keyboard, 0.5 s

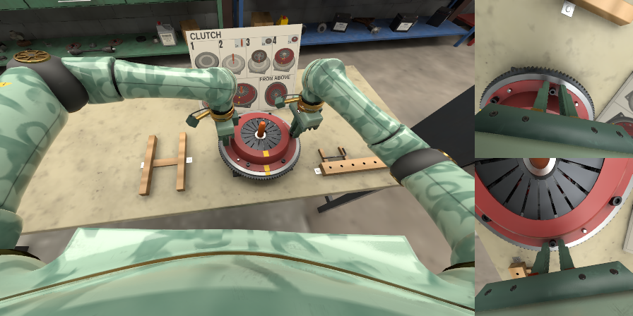R 203 446 356, 0 100 0, -23 0 97, 18. L -43 446 324, 0 100 0, -24 0 97, 20. Base. Camera 528, 0 87 49, 100 0 0

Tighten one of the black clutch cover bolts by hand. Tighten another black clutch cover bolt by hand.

R> d1 f1 s1 e11 x11 L> d1 f1 w1 e11 x13
